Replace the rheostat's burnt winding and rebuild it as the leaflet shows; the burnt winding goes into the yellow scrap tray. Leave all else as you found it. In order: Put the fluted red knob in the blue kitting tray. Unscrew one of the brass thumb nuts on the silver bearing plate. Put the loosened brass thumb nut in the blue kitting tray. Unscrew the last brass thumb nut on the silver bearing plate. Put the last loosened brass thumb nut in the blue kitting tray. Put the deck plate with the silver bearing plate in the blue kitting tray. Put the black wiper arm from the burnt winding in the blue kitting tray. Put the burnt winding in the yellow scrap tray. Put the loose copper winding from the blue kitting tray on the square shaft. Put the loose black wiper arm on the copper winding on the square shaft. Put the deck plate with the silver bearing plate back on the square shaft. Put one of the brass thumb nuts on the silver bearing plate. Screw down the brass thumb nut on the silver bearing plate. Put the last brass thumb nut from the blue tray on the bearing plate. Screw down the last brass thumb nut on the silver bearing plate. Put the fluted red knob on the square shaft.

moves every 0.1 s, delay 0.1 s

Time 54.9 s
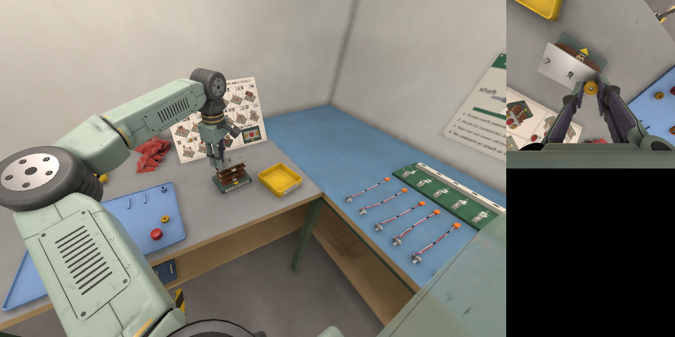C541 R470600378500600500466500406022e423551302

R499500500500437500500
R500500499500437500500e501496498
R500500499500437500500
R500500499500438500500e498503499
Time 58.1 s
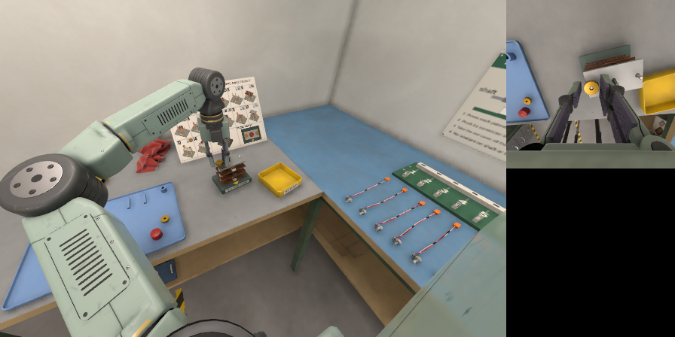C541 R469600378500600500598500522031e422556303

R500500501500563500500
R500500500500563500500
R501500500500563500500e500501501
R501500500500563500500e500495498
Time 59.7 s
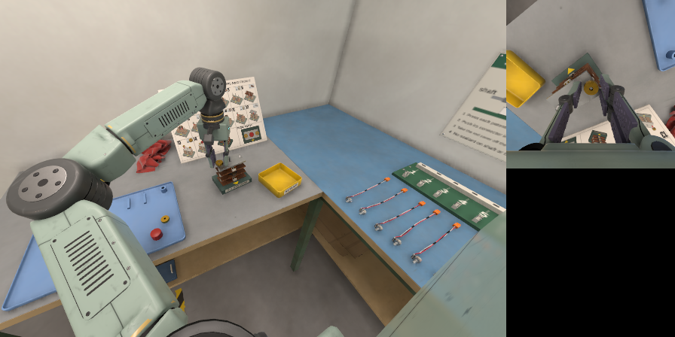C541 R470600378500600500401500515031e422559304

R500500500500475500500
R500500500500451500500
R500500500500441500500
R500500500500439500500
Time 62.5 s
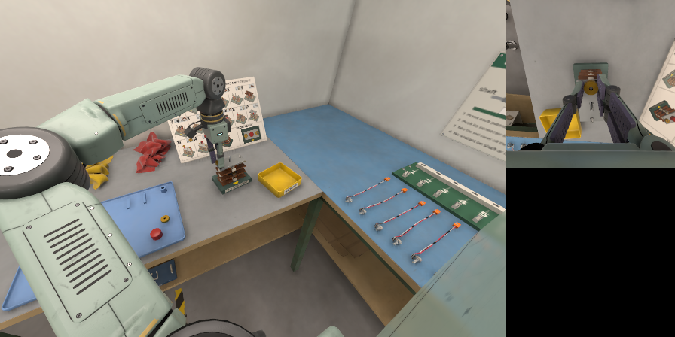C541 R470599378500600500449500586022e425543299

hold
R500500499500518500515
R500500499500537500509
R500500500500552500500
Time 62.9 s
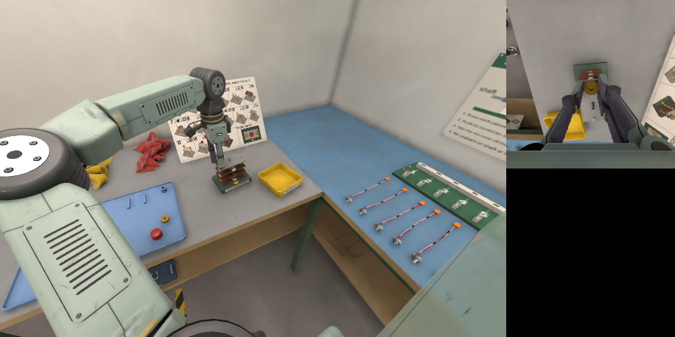C541 R470599378500600500463500593026e425543299

R500500500500559500500e495518505
R500500500500561500500
R499501500500563500500
R499500501500563501500
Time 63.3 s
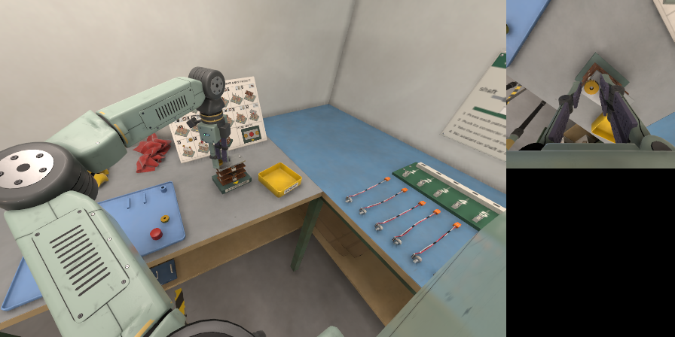C541 R470599378501600500543500590031e423550301

R500500501500563501500
R500500501500563500500
R500500500500562500500
R500500500500564500500
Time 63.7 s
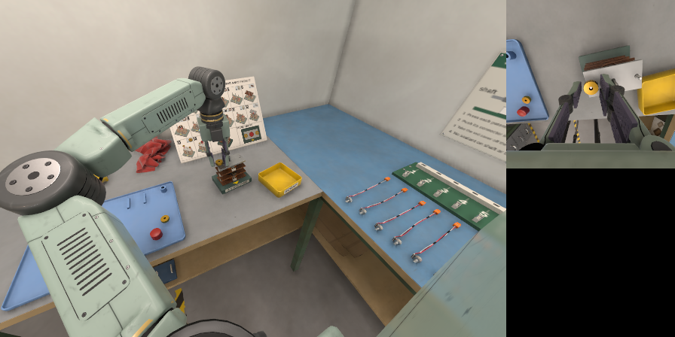C541 R469599378500600500598500522031e422554303

R501500500500563500500e500504502
R500501501500563500500e501498501
R500500501500563501500
R500500500500562501500
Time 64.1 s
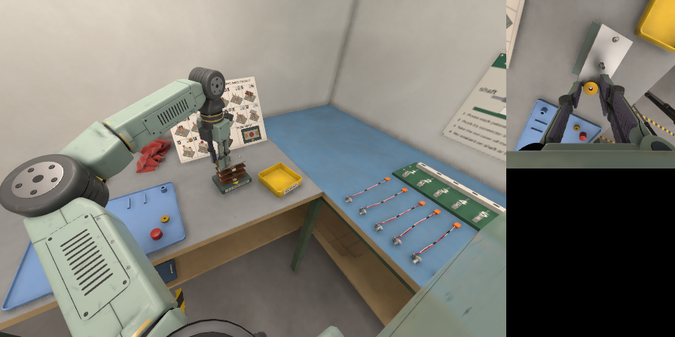C541 R469599378500600500578500437031e422557303

R501500500500562500500e501498500
R500500500500562500500
R500499500500562500500
R501500500499562500500e500502501
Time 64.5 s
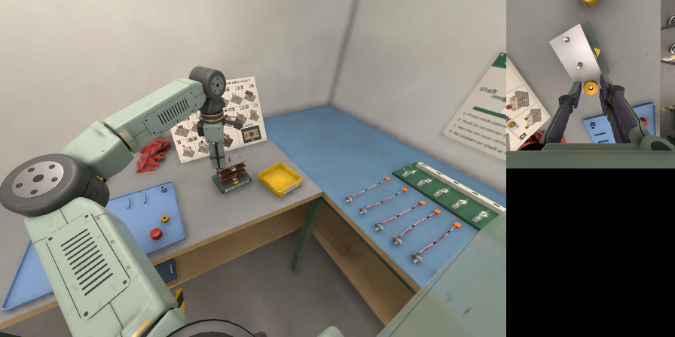C541 R469599378500600500499500400031e422556304

R501501500500562500500e501493499
R500500500500562500500
R500500500500563500500
R500500500500563500500e501498501
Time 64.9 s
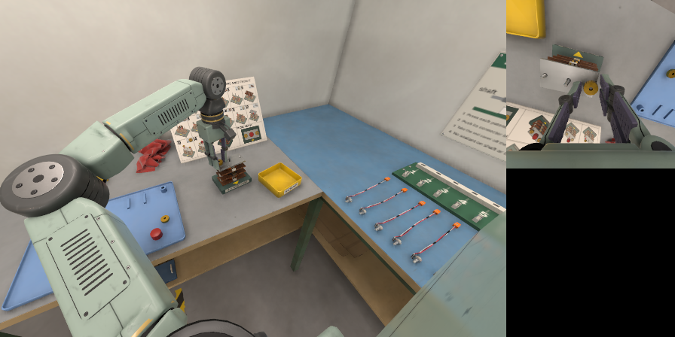C541 R470599378500600500415500447031e422558304

R501500499500562500500
R500499499500555500500
R500501500500544500478
R500501500500510500500
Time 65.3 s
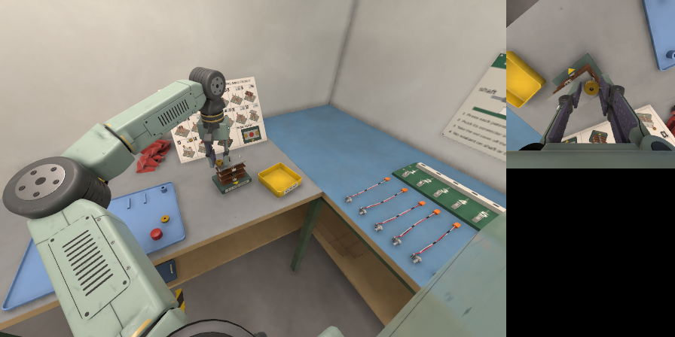C541 R470599378500600500401500515031e422558304

R500500500500476500500
R500499500500452500500e502487497
R501499500500441500500
R500499500500437500500
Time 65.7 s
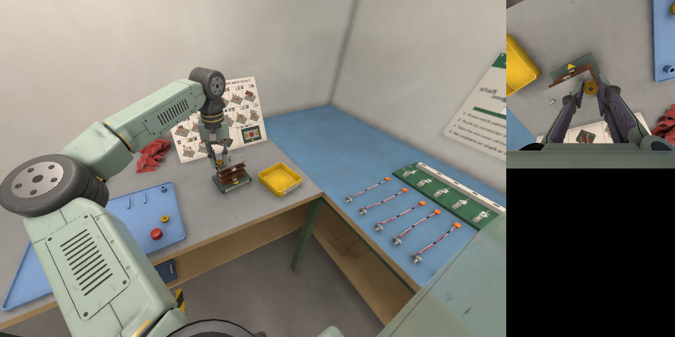C541 R470599378500600500402500478023e422556303

R500499500500437500500
R500499500500438500500
R500499500500439500500
R500499500500437500500
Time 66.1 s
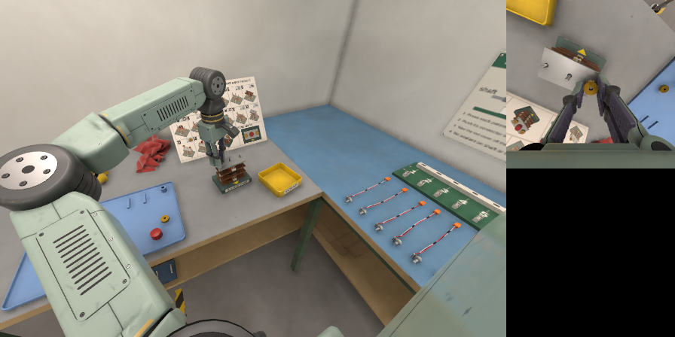C541 R470599378500600500466500406022e423550301

R500499500500437500500
R500499500500438500500e501496499
R500499500500437500500
R500499500500437500500e500500500
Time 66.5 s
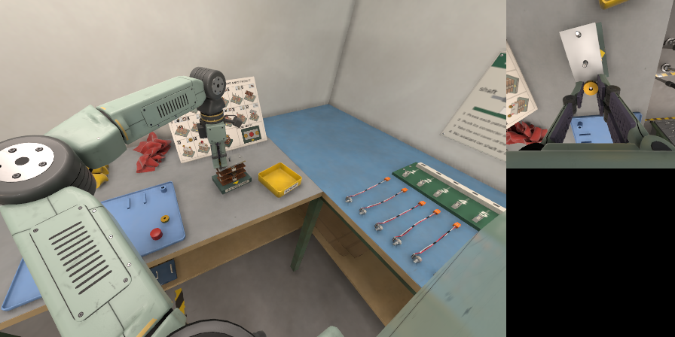C541 R469599378500600500542500409022e424547301

R500499500500436500500e499502500
R500499500500438500500
R500499499501437500500e498502499
R500499499501437500500
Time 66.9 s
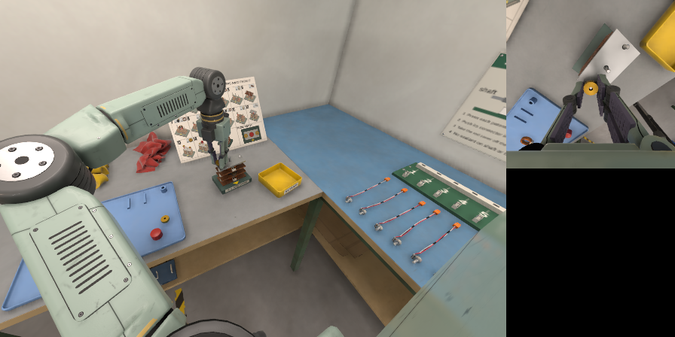C541 R470600378500600500597500477022e424546301

R500499499500437500500e499502500
R500499499500437500500e500501500
R500499499500438500500e500501500
R500499499500437500500e499502500
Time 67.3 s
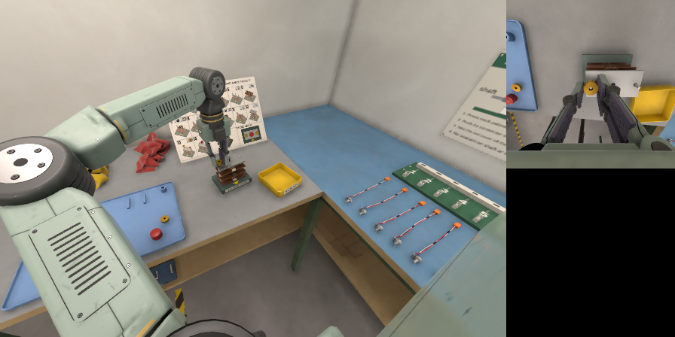C541 R469599378500600500578500562022e424547300

R500499499500438500500
R500499499500437500500e499501500
R500499499500438500500e499501499
R500499499500444500500
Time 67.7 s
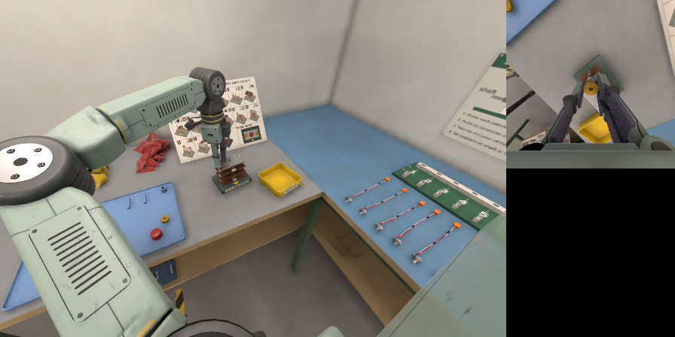C541 R470599378500600500501500600022e424547300

R500499499500453500500
R500499499500472500500
hold
hold
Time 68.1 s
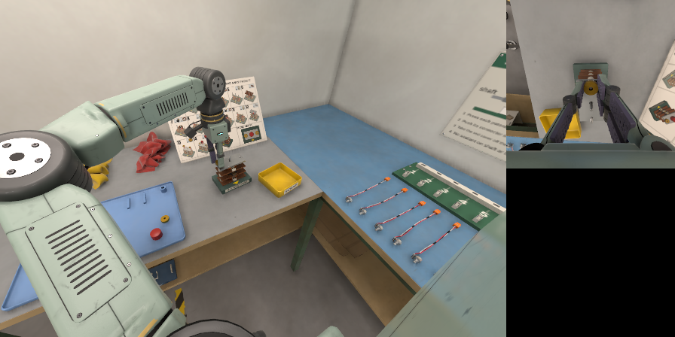C541 R470599378500600500448500586022e424544300

hold
R500499499500525500514
R500499499500549500509
R500499499500562500500
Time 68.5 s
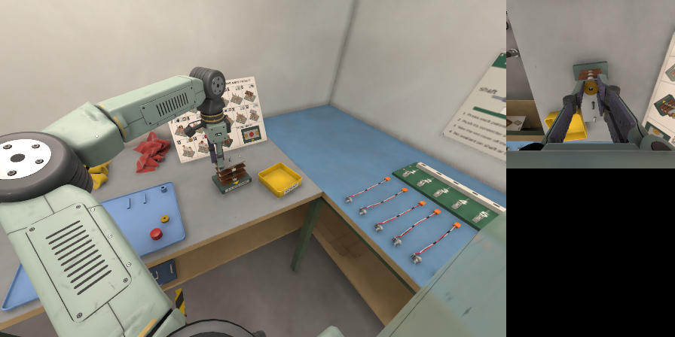C541 R470599378500600500468500595022e424545300

R500499499500564500500
R500499499500565500500e496518505
R499499500500563500500
R499501501500562500500
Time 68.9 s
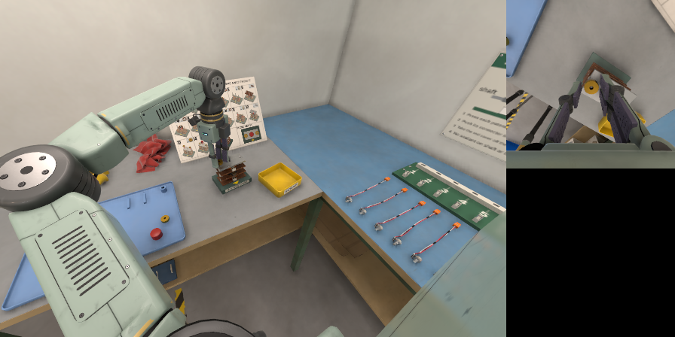C541 R470599378500600500555500584031e422551302

R500501501500562500500
R500500500500562500500
R500500500500563500500
R500500500500563501500e501497500
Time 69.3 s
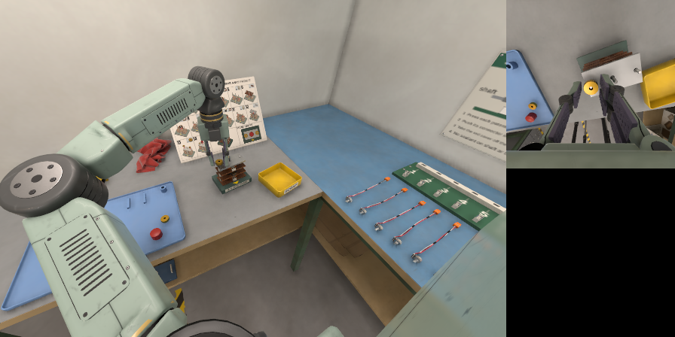C541 R469599378501600500600499510031e422556303

R501500501500562501500
R500499501500563500500
R500501501500562500500e500501501
R500501500500562500500e500495498
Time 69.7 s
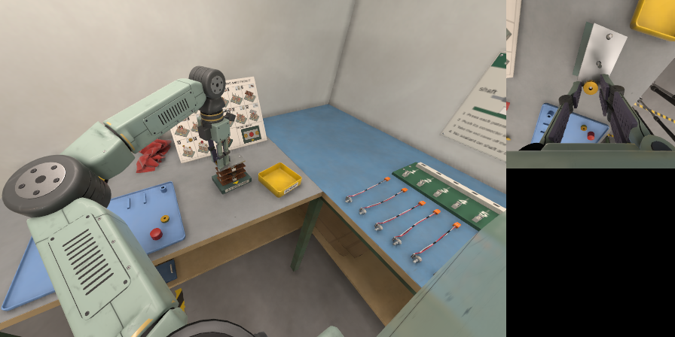C541 R469599378500600500570500429031e422557304

R501499499500563500500
R500500500500562500500
R500501501500562500500e501497500
R501500500500563500500
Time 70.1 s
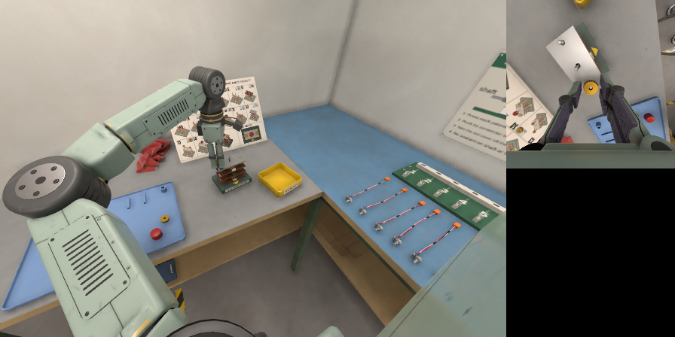C541 R470599378500600500487500401031e422558304

R501499499500562500500
R500500500500563500500e500502501
R500500500500555500478e501493499
R500499500500512501500
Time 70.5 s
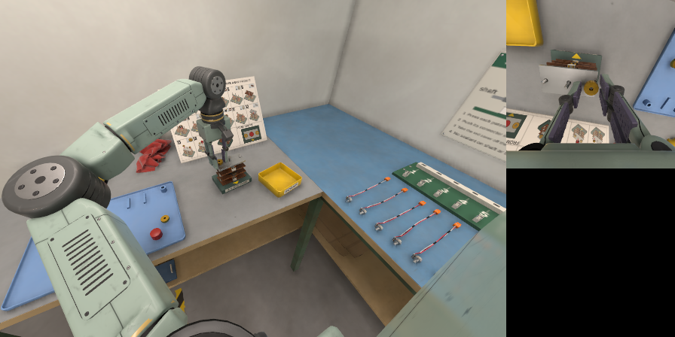C541 R470599378500600500416500446031e422557304

R500500500500468500500
R500501500500443500500
R500501500500438500500
R499501500500438500500
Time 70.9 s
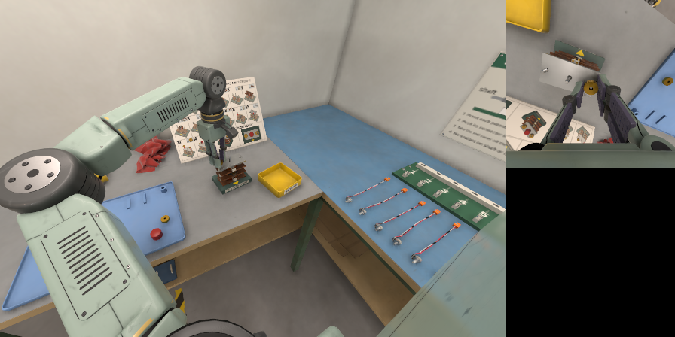C541 R470599378500600500446500416023e422553303

R499501500500437500500
R499501500500438500500
R499501500500437500500e502491497
R499501499500436500500e501496499
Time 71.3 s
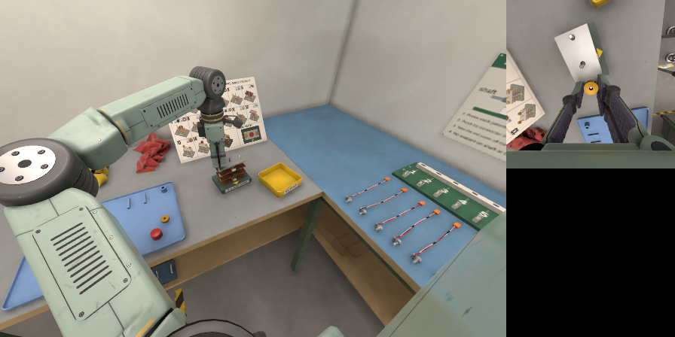C541 R470599378500600500532500405022e424548301

R500501499500438500500
R500501499500437500500e499501499
R500501499500438500500
R500501499500437500500e498505500
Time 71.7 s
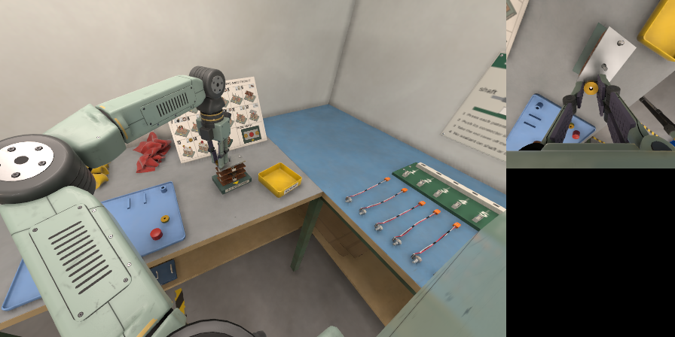C541 R469599378500600500594500466022e424546301

R500501499500438500500e498503500
R500501499500438500500e499499499
R500501499500437500500e499501500
R500501499500437500500
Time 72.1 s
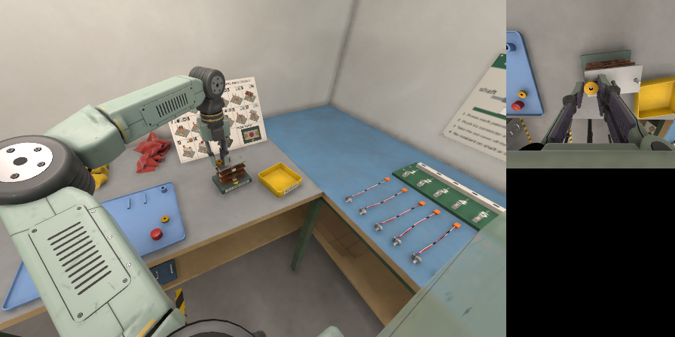C541 R469599378500600500586500552022e424547301

R501501499500436500500e500501500
R501500499500437500500e499502500
R501500499500438500500e499502500
R501499500500438500500e499502500
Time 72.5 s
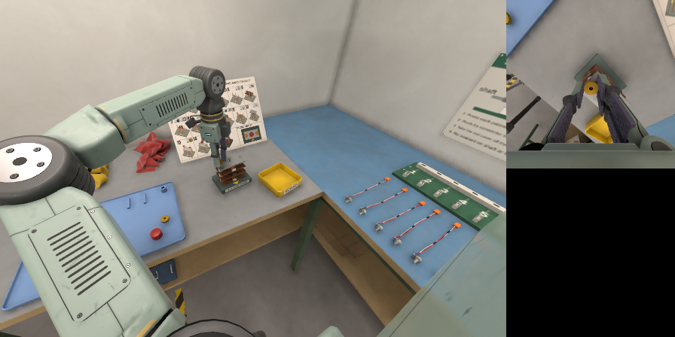C541 R470599378500600500512500599022e424547300

R501499500500442499500
R500499500500463499500
hold
R500499500
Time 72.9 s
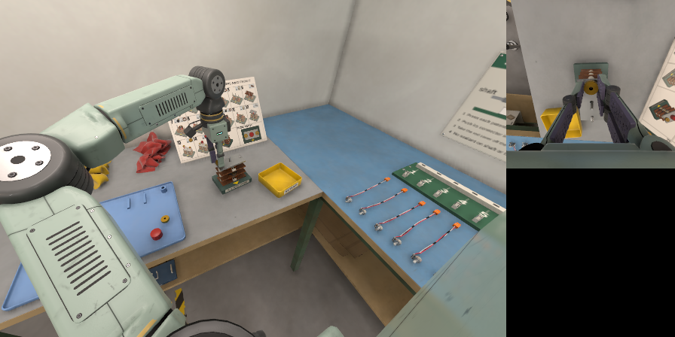C541 R470599378500600500449500586022e424546300

R500500500500500500500
hold
R500499500
R500493500
R500487499500501500500
R496483497500508500500
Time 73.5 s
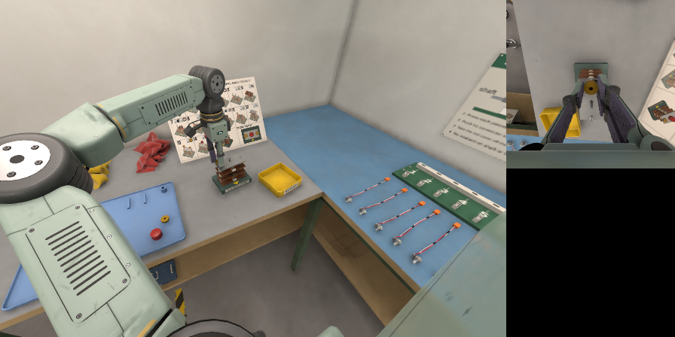C541 R470598378500600500448500586022e424545300

R490482494500518500500
R482488491500531500500e489506490
R476495487500542500500e484512487
R472503484500548501500e481516484
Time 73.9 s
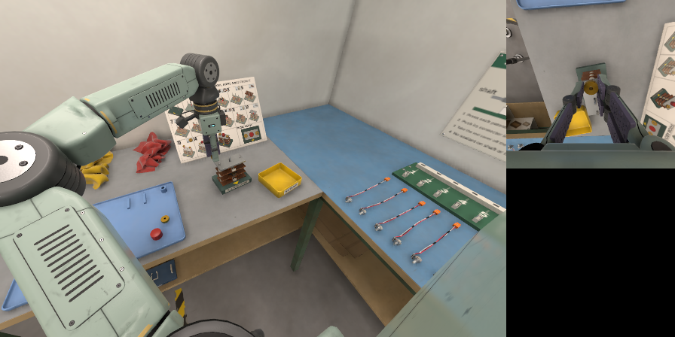C541 R466591376501600500471500596022e422544297

R472506483500551501500e481516483
R471511483499553500500e481519483
R471515484499553500500e481522482
R471518483499553500500e483515478
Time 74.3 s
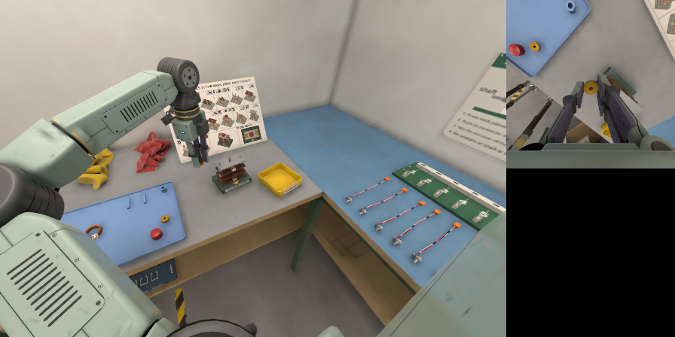C541 R454593369500600500540500592022e414551290

R472518483500552500500e485508475
R471517483500552500500
R471519483500553500500e486515477
R471519484500553500500e489507476
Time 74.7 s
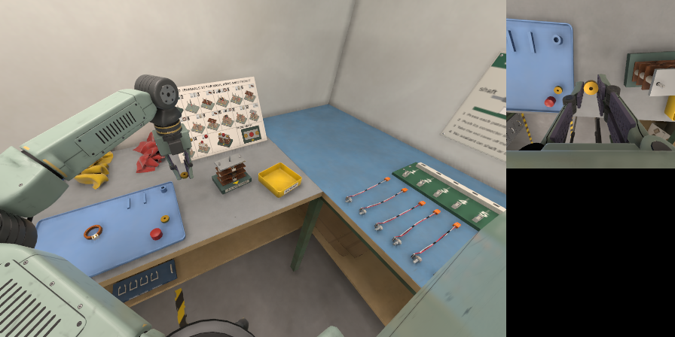C541 R442600362500600500592500539022e407557281

R471518484500552501500e490507476
R472517484500550501500
R474519485500548500500
R479522488500538500500
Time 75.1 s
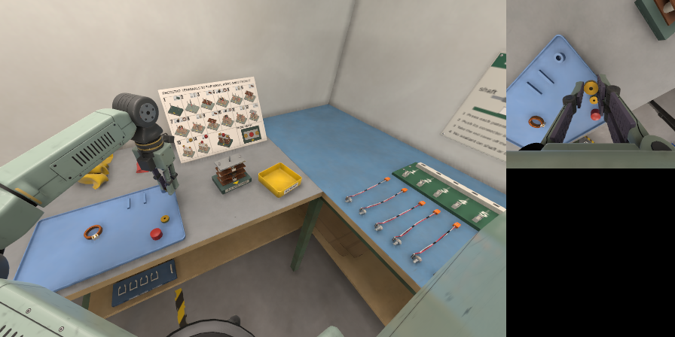C541 R430608356500600500594500466022e402562271

R486526491499527500500
R493528495499514500500
R497525499
R500518500
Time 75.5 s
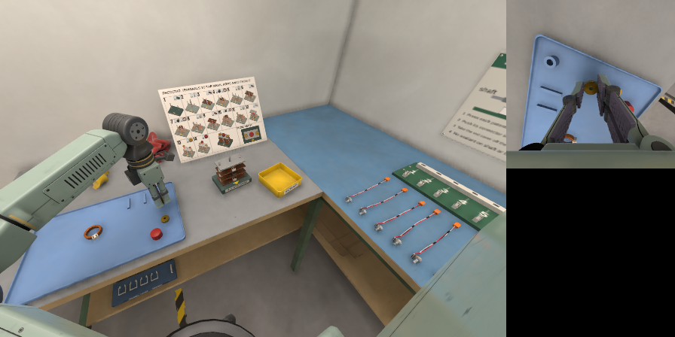C541 R423618352500600499573499432022e400569266

R500511500501500501515
R500505500501500500510
R500501500500500500500
hold
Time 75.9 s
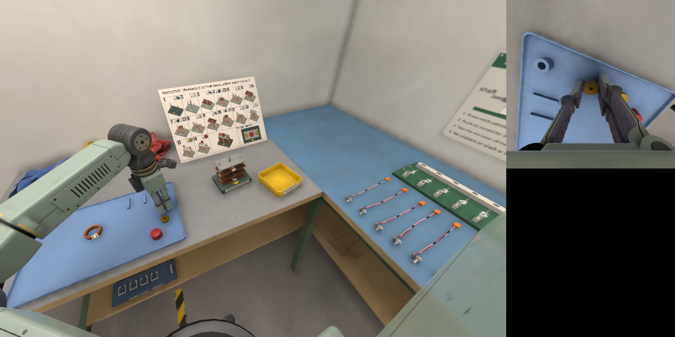C541 R423624352500600500573500431030e399572265

hold
hold
R500494500
R501485500500501500500
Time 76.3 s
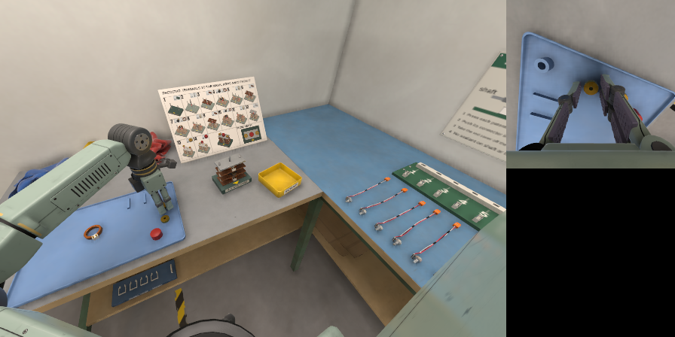C541 R423624352500600500573500431032e399572266

R505474503500504500500
R510466506500510500504
R521465513500521500500e508477517
R531468519500530500515e512472524
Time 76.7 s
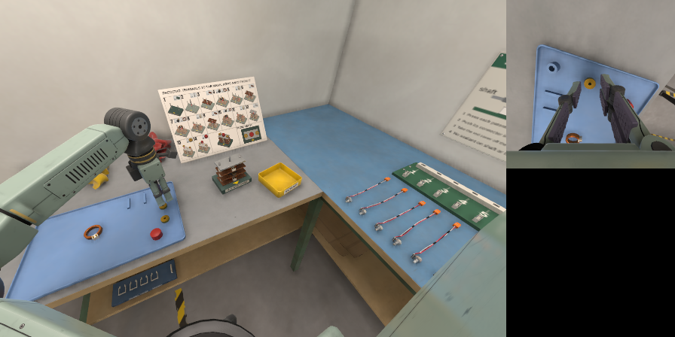C541 R426612354500600500565500424034e400567268

R538471522500535500500e515477531
R540470524500538500518
R539472523500538500500
R539473524500538500521
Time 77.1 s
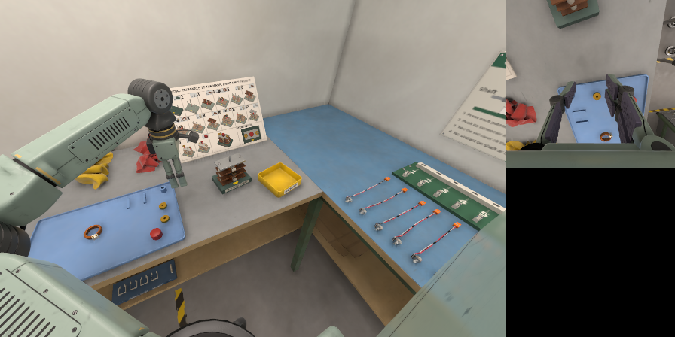C541 R444598364500600500513500401058e408557283

R539478523500538500500e522486533
R540483523500538500517e524483530
R540488524500538500500e524488529
R539493523500538500520
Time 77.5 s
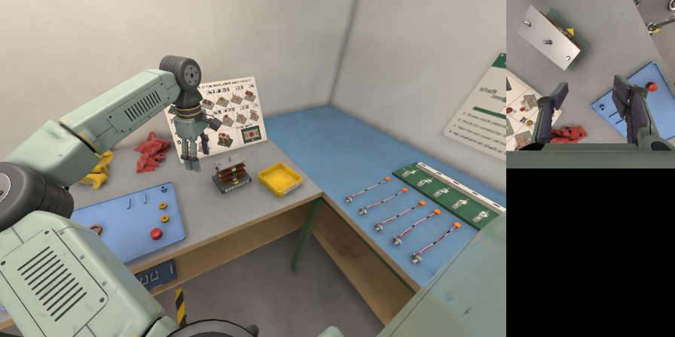C541 R461591373500600500458500409082e419551297

R537496523500537500500
R536498522501536499517
R529504517501528500500
R521511512501520500514
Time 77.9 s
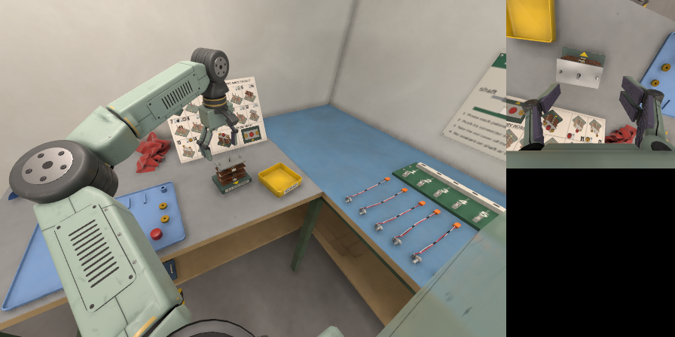C541 R475590382500600500421500439105e428553308

R511516506500511500500
R503516502
R500510500
R500503500
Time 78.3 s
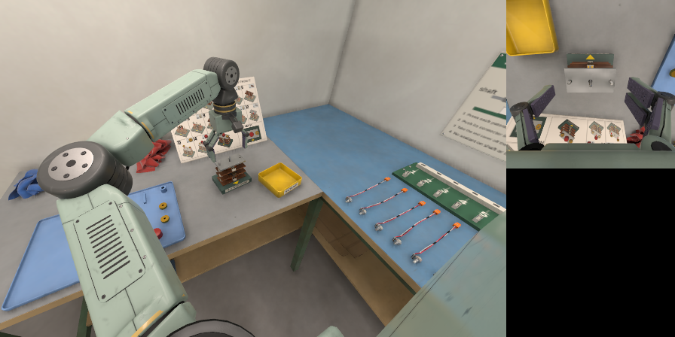C541 R478596383500600500415500447112e429555310

hold
hold
R500505500
R500511500
R500520500
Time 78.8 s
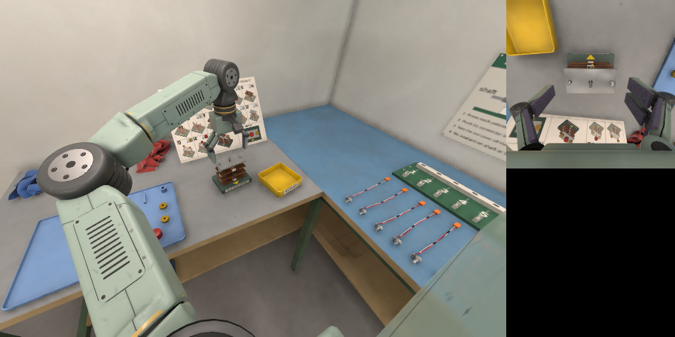C541 R478596383500600500415500447112e429556310

R500527500
R500527500
R500523500
R500517500
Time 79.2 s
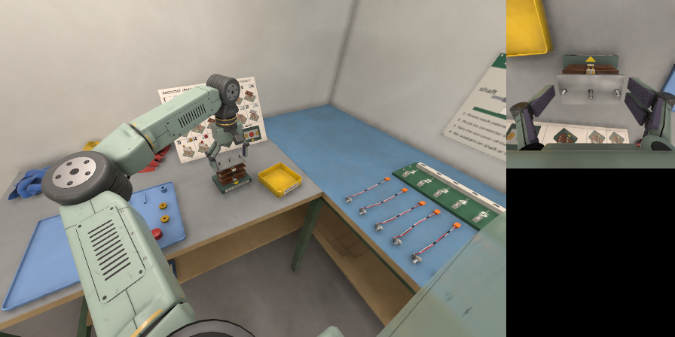C541 R478606383500600500415500447112e427561310

R499511500
R500505500
hold
hold
